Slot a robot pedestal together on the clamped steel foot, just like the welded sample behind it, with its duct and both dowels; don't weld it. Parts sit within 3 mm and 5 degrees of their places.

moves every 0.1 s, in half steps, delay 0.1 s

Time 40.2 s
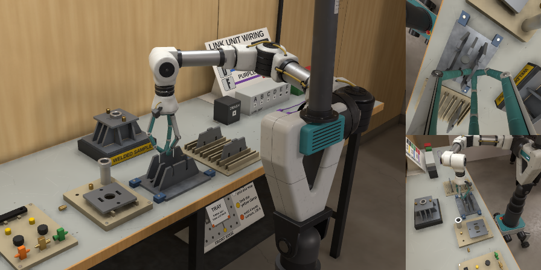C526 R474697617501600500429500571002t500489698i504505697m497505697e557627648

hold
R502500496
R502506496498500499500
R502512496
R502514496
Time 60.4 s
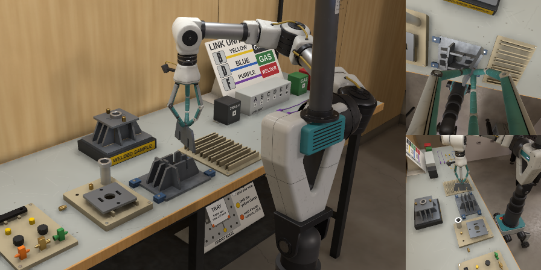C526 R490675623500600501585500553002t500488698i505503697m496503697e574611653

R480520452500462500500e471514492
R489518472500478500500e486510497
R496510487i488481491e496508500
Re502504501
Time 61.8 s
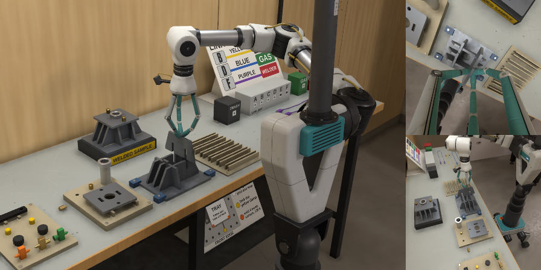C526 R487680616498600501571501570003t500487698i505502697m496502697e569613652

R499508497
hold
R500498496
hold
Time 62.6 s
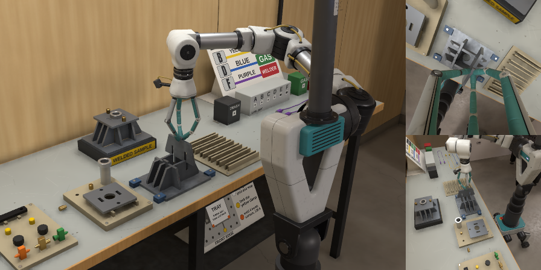C526 R487684616498600502571500570003t500487698i505502697m496502697e569615652

R501530498
R501528498i490481492m510481492
R501528498
R501532498
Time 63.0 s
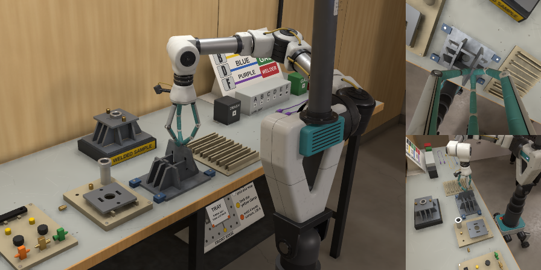C526 R487689617498600501571501570003t500487698i505502697m496502697e569618653

R499536497
R500538496
R500536496
R502524496
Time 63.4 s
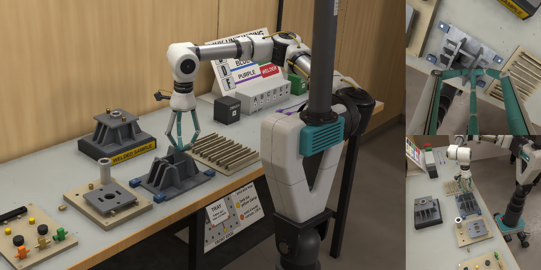C526 R487694617498600501571500570003t500487698i505502697m496502697e569620653

hold
hold
hold
hold
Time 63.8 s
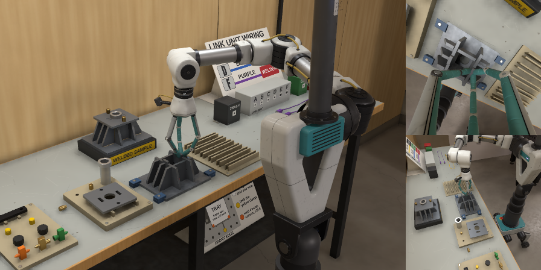C526 R487698617498600501571501570003t500487698i505502697m496502697e569622653

hold
R499498497t500514495i494491497m506491497
Rt500501500i499500500m500500501
R499496497t500499500i501500500m499500500
Rt500499500i501501500m498501500
R499484497t500499499i502501499m498501499
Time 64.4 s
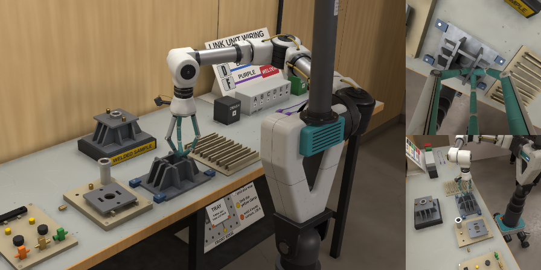C526 R487698617498600501571501570006t500485699i506503698m495503698e569622653

R499468497t500502499i500499499m500499499
R499446497502500501500t500496499i506503500m495503500
R502432496t500489501i513508502m486508502
R502434496t500483501i518511502m481511502
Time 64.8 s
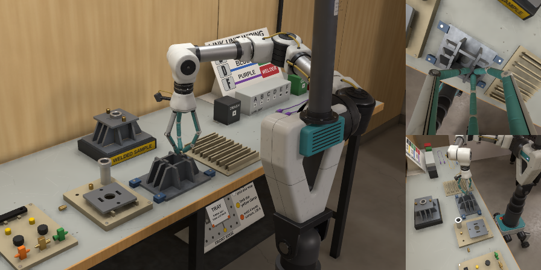C526 R487693617497600502571501570014t500482698i510505697m491505697e569620653

R502446496t500482501i518511502m481511502
R499464497t500486501i514508501m486508501
Rt500494500i508505500m492505500
hold
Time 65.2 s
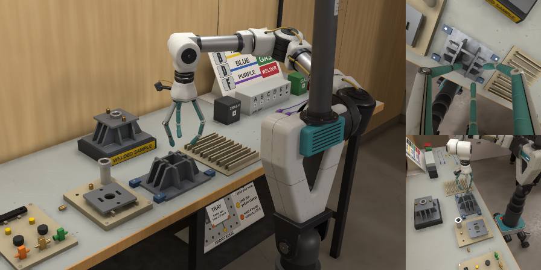C526 R487685617497600502571501570063t500460700i532518699m468518700e570616652

Rt500501500
hold
hold
B500503500
B500513500
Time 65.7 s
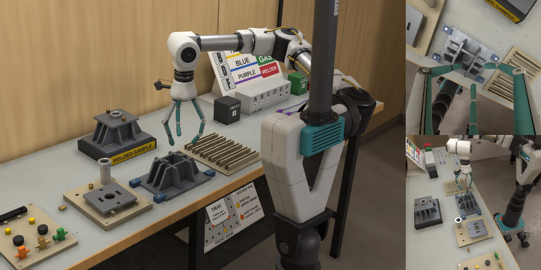C526 R487685617497600502571500570065t500461700i533519699m467519699e569616652

B500528500
B500542500
B500553500
B500561500
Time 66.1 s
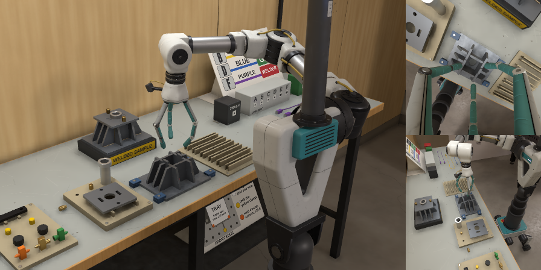C526 R478685609497600502571501570065t500461700i533519699m467519699e560616645

B500563499
B500561499
B500556500
B500548500
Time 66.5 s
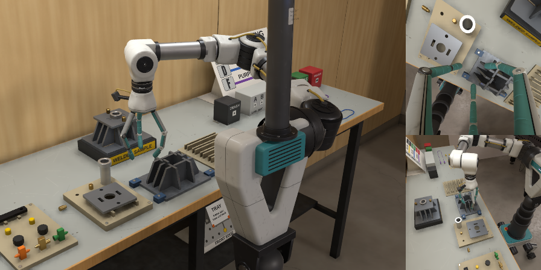C526 R456685591498600502571500570065t500461700i533519699m467519699e540615629

B500537500
B500524500
hold
hold
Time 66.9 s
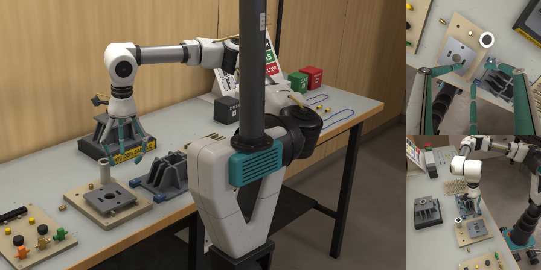C526 R445685582498600503571500570065t500461700i533519699m467519699e530616619

hold
hold
hold
hold
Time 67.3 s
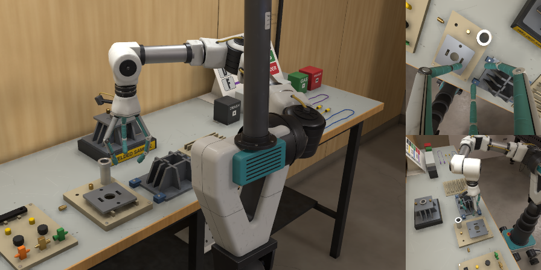C526 R447685584497600502571501570065t500461700i533519699m467519699e530616619

hold
hold
hold
hold
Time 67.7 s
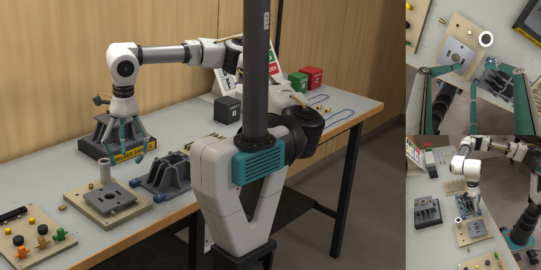C526 R446685583497600502571500570065t500461700i533519699m467519699e529616619

R496498496503492499500
R490498493507480499500
R481500488513464496500
R475500483517450493500
R470502480521438490500
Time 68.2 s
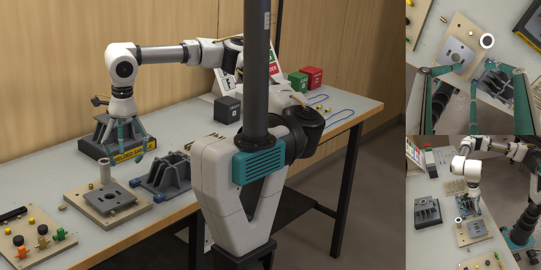C526 R445685583498600506563497578065t500461700i533519699m467519699e525615617

R466506478522432488500
R465520480523428485500
R467538481523430485500
R471566483521440486500
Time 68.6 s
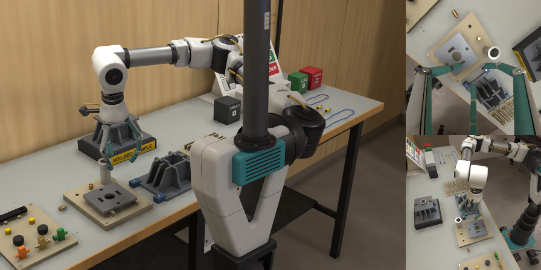C526 R441686581500599515535486592065t500461700i533519699m467519699e518613613

R478588487514456489500
R487586491508474493500
R494570495504486496500
R499542497
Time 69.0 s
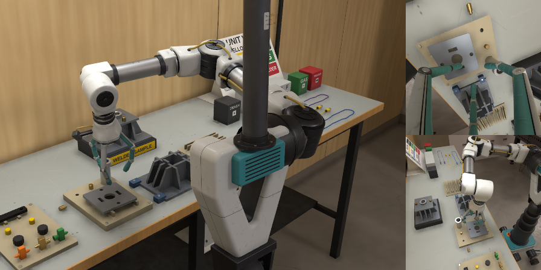C526 R437699580502597525507475597065t500461700i533519699m467519699e510618609

hold
hold
hold
hold
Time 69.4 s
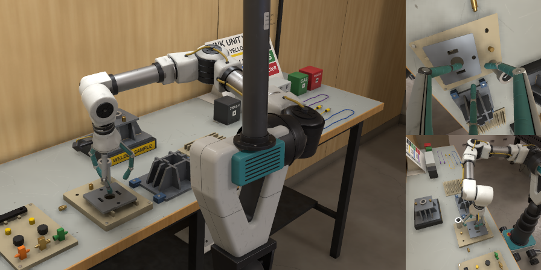C526 R437703580502597525505475597065t500461700i533519699m467519699e509620610

R500498496
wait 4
R499498497
hold
hold
R499506497
R499514497
R499520497
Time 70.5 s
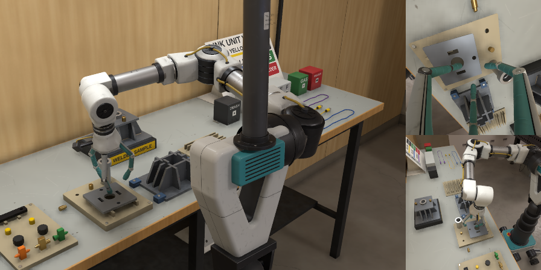C526 R437703580502597525505475597065t500461700i533519699m467519699e509620609

R499522497
R499526497
R500528496t500503500i498499500m502499500
R500524496t500509500i493496500m507496500
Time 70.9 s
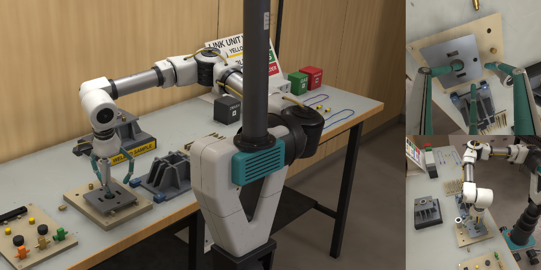C526 R437708580502597525505475597064t500462700i533519699m467519699e509622610

R499518497t500512500i490494500m510494500
Rt500512500i490494500m510494500
Rt500502499i496498499m504497499
R500500496t500509496i482490494m517490494
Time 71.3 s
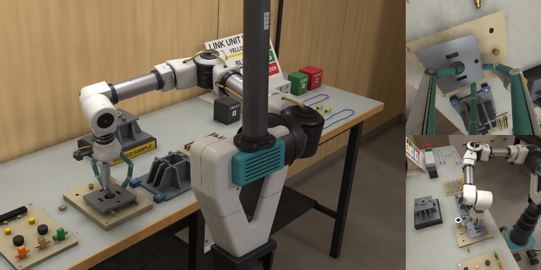C526 R437710580502597525505475597049t500473700i528516700m472517700e508624610

Rt500520492i469483488m530482488
Rt500525491i464480486m536479486
Rm534480487
Ri473482490
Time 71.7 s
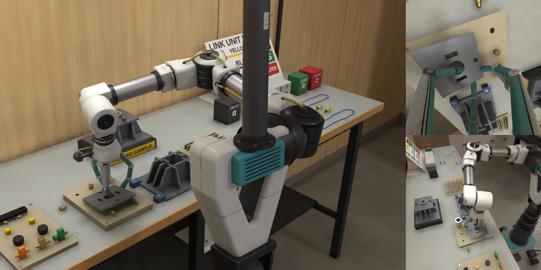C526 R437711580502597525505474597041t500475698i522514698m476516698e508624609

Ri473482489m531479487
Rm530478488
hold
R499488497497500501500
R499480497495500502500m529477488
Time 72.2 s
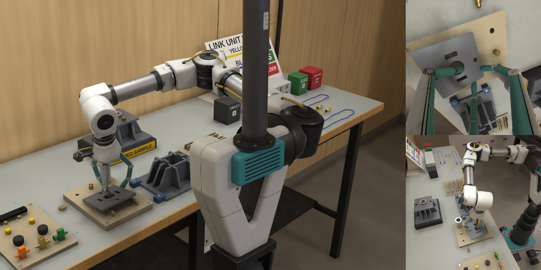C526 R437711580502597526505474596040t500475698i523513698m477516698e508624609

R501474498493500501500
R501472498493500501500
R501478498m527477488
R499480497494500499500
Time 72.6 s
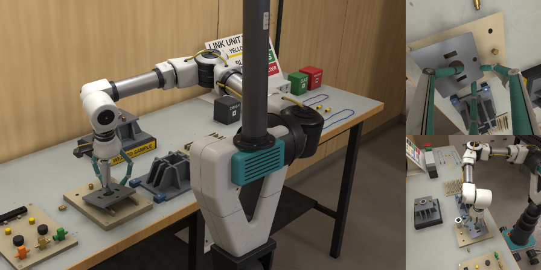C526 R437708580501597523505477597041t500474698i523512698m477515698e509623610

hold
R500488496
Rm527476488
R500492496497500501500
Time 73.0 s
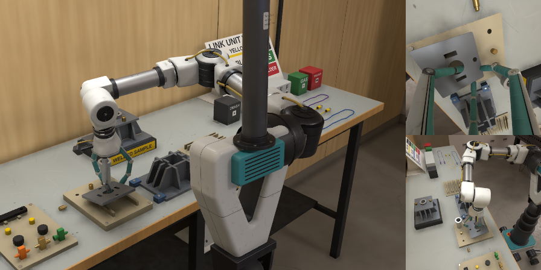C526 R437707580502598522505478597041t500473698i522512698m476514698e510623610

hold
Ri474482489
R502494496
hold
Ri474482489m527476488
R502498496
